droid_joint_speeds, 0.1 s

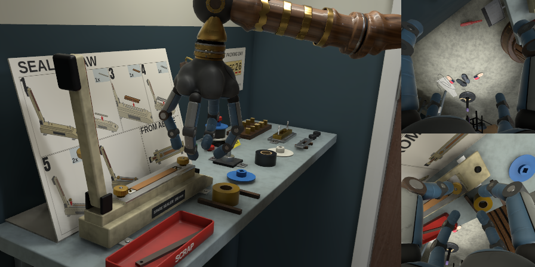R joints -16 -3 -3 102 -1 -96 -160, 509 -103 109, 5 0 -100, -100 4 -5, 69, tips 0 -50 179, 39 0 179, 0 39 179, -38 0 179. L joints -31 51 80 91 -50 -98 37, 679 407 285, 0 0 -100, 0 -100 0, 195, tips 0 110 179, 110 0 179, 0 -110 179, -110 0 179. Torso joints 698. Base. Camera 269 694 365, 28 -92 -26, -95 -30 5

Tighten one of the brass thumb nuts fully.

[0.03, 0.27, 0.03, -0.29, 0.04, -0.13, 0.00, 0.76, 0.000, 0.040, 0.000, -0.035, 0.000, 0.001, 0.000, -0.027, 0.001, -0.032, 0.000, 0.001, -0.01, 0.00, 0.00, 0.01, 0.00, 0.00, 0.00, 0.00, 0.000, 0.000, 0.000, 0.000, 0.000, 0.000, 0.000, 0.000, 0.000, 0.000, 0.000, 0.000, 0.000, 0.000, 0.000, 0.00]
